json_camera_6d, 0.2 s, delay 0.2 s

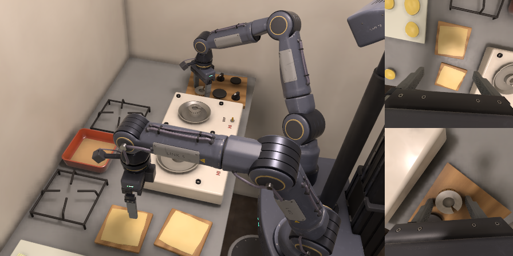R 39 -158 1595, -3 73 69, -53 -59 60, 72. L -139 175 1002, -3 73 68, 14 -67 73, 110. Base. Camera 1008, 3 -73 -68
{"right": {"position": [0.039, -0.158, 1.595], "rotation": [-0.845, 0.345, -0.408, -0.533, -0.593, 0.604], "gripper": 0.072}, "left": {"position": [-0.139, 0.175, 1.002], "rotation": [-0.990, -0.118, 0.079, 0.138, -0.674, 0.726], "gripper": 0.110}, "base": [0.000, 0.000, 0.000]}

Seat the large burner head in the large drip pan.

{"right": {"position": [0.039, -0.158, 1.595], "rotation": [-0.845, 0.345, -0.408, -0.533, -0.594, 0.603], "gripper": 0.047}, "left": {"position": [-0.139, 0.175, 1.002], "rotation": [-0.990, -0.117, 0.079, 0.138, -0.673, 0.726], "gripper": 0.110}, "base": [0.000, 0.000, 0.000]}
